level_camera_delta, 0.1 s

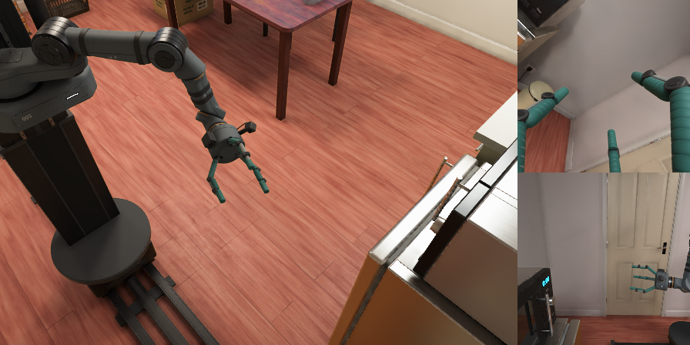R -27 790 612, 39 0 -92, 16 -98 7, 128. Base. Camera 1798, 0 77 64, 100 0 0

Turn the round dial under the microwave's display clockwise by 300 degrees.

R500500499500500500500 B506500504
